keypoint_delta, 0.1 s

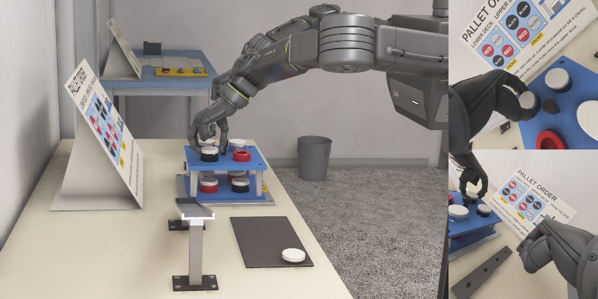R 7 325 1591, -13 96 -25, -89 -22 -40, 0, tips 17 37 67, 15 40 105, 5 37 62, -8 34 55, -19 33 51. L -23 363 1341, 0 100 0, 99 0 11, 35, tips 13 -13 105, 20 -61 106, 5 -62 105, -8 -35 48, -18 -35 43. Camera 476, 1 26 96, 100 -3 0

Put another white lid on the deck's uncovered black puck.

R500500500500500500500500500t500500500i500501501m500500500r500500500l500500500 L500500500504499501495499500t499500500i500498500m501499500r500501501l500501500
